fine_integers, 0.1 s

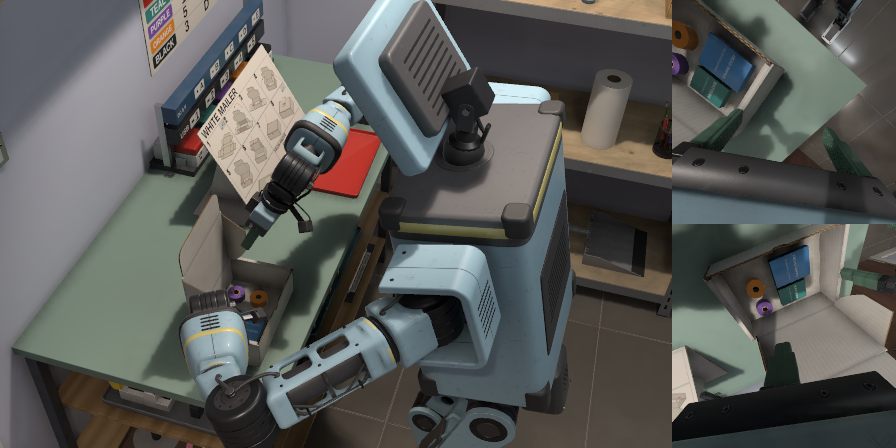R 479 -5 190, 44 24 -87, -5 97 24, 0. L 434 219 73, 5 -20 -98, -48 86 -20, 110. Base. Camera -147 1141 1447, 25 -69 -68, -94 -35 1
47873,-495,19007,106,26632,3417,0,43404,21905,7343,-7790,30254,-3265,10970,0,0,0

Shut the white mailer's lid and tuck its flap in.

47116,739,23463,3291,27426,2815,35,43278,22005,5979,-7942,30453,-2407,11000,0,2,-1
